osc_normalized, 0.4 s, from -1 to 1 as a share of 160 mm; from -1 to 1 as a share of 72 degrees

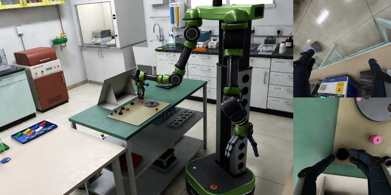R 410 -567 36, 0 0 -100, 71 70 0, 35, tips 0 -26 145, 12 25 147, -12 25 147. L 372 634 126, 25 28 -93, -95 23 -19, 126, tips 0 75 145, 12 -74 147, -12 -74 147. Base. Camera 1110 1389 848, -33 -87 -37, -92 39 -9

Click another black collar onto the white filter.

[0.000, -0.002, -0.031, 0.000, 0.000, 0.000, 0.61, 0.000, 0.027, -0.006, 0.000, -0.035, -0.009, 0.000, -0.035, -0.006, 0.000, 0.000, 0.000, 0.000, 0.000, 0.000, -1.00, 0.000, 0.000, 0.000, 0.000, 0.000, 0.000, 0.000, 0.000, 0.000, 0.000, 0.000, 0.000]
